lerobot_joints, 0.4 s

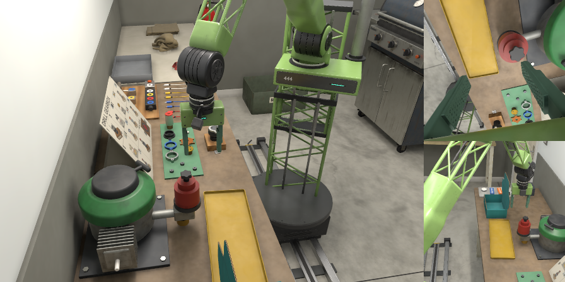R joints 13 44 97 0 39 -42, 880 -187 293, 0 0 -100, 48 -88 0, 80. Torso joints 816. Base. Camera 1629 121 842, -79 -29 -54, -35 94 0
{"j1.pos": 12.9, "j2.pos": 43.9, "j3.pos": 96.7, "j4.pos": 0.2, "j5.pos": 39.2, "j6.pos": -41.6, "grip.pos": 77, "t1.pos": 815.6, "forward.pos": 0.0, "left.pos": 0.0, "turn_left.pos": 0.0}

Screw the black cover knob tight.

{"done": true}
